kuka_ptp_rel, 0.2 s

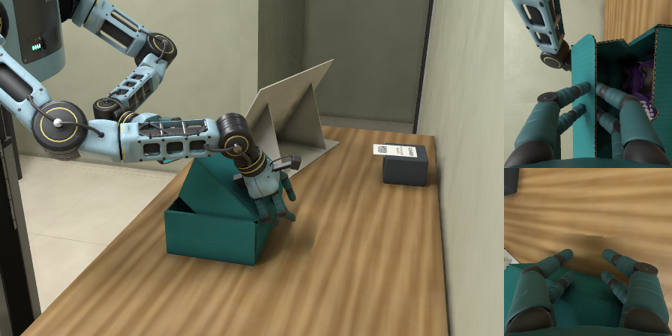R joints 46 16 -36 56 48 -60 106, 667 -145 91, 42 34 -84, 4 -93 -36, 40, tips 19 -28 131, 19 28 131, -19 28 130, -19 -28 131. L joints 56 18 -107 110 -37 -73 102, 444 -99 202, 88 -46 -13, -13 3 -99, 0, tips 17 11 131, 19 -4 128, -19 -10 128, -19 6 130. Torso joints 762. Base. Camera 709 -1193 636, -9 91 -40, 99 11 1

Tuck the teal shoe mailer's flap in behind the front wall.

R: PTP_REL {A1 -1.63, A2 1.94, A3 -1.54, A4 3.82, A5 -0.88, A6 2.94, A7 1.73}
L: PTP_REL {A1 0.52, A2 -0.08, A3 -0.54, A4 -0.46, A5 1.69, A6 0.82, A7 0.77}
L: GRIP(7.7)
L: SET_thumb({thumb_x -0.2, thumb_y 5.7, thumb_z 1.7})
L: SET_index({index_x 0.0, index_y -7.0, index_z 1.4})
L: SET_middle({middle_x 0.0, middle_y -5.5, middle_z 0.9})
L: SET_ring({ring_x 0.0, ring_y 6.6, ring_z 1.2})
